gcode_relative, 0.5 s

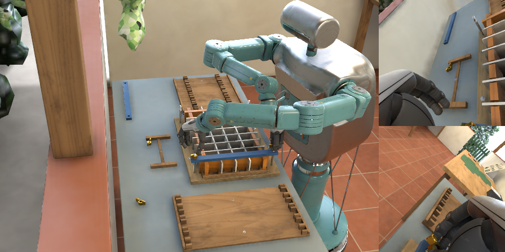R 355 158 910, 2 5 -100, 26 96 6, 8, tips 15 34 124, 23 58 125, 6 57 125. L 647 78 937, 0 0 -100, -42 91 0, 40, tips 15 -19 124, 24 -74 125, 7 -75 125. Base. Camera 1235 1268 1933, -36 -74 -56, -91 42 2

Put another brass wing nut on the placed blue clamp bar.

T1 G91 G1 X0.3 Y-0.2 Z-5.5 A0.0 B0.0 C0.0 S9.8
T1 M100 (thumb) -0.3 -15.5 4.9
T1 M100 (index) 1.6 9.7 3.0
T1 M100 (middle) 0.5 9.2 3.7
T2 G91 G1 X-0.1 Y0.0 Z-1.9 A0.0 B0.0 C0.0 S40.7
